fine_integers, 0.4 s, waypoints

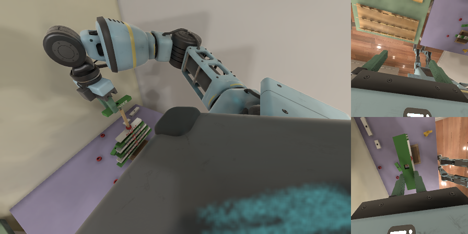R 476 -257 342, 0 -14 -99, -100 0 0, 24. L 372 344 609, 0 0 -100, 0 -100 0, 110. Base. Head -63 45. Camera 115 -72 623, 32 -63 -71, -89 -46 0
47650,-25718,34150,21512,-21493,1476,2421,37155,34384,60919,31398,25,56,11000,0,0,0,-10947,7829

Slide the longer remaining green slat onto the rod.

47331,-25954,33313,21485,-21475,1546,1201,37142,34378,60914,31414,23,13,11000,4,3,4,-10945,7829
